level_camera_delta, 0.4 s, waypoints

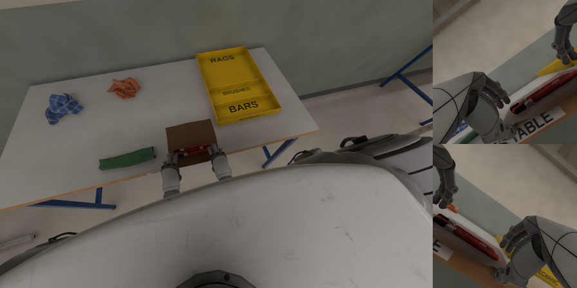R -17 639 259, -22 67 71, -16 -75 65, 40, tips 14 23 134, 26 79 135, 7 78 135, -11 43 71. L -187 639 215, -15 67 73, 17 74 -65, 40, tips 14 -23 134, 26 -79 135, 7 -79 135, -11 -43 71. Base. Camera 1462, 0 90 44, 100 0 0

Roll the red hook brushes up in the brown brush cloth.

R500502500492500498498t500503500i500498500m500498500r500500500 L499501499493500498499t500498500i500502500m500502500r500500499 B500499500
